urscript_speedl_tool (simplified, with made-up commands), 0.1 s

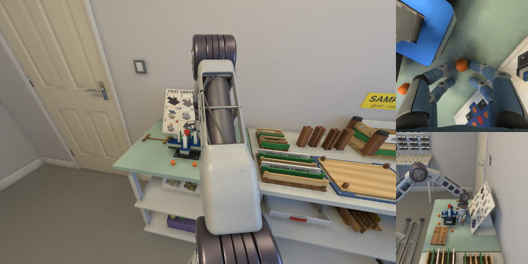R 14 496 725, 0 100 1, -36 0 93, 28, tips 19 -22 147, 18 22 146, -18 22 146, -18 -22 147. Base. Head -52 31. Camera 511, 0 51 86, 100 0 0

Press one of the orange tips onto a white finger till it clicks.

speedl(in_tool([0.000, 0.000, 0.000, 0.00, 0.00, 0.00]), a=5)
rq_move(206)
set_thumb([0.000, 0.040, -0.001])
set_index([0.000, -0.033, -0.001])
set_middle([0.000, -0.027, -0.002])
set_ring([0.000, 0.036, -0.001])
set_base([0.000, 0.000, 0.00])
set_head([0.00, 0.00])
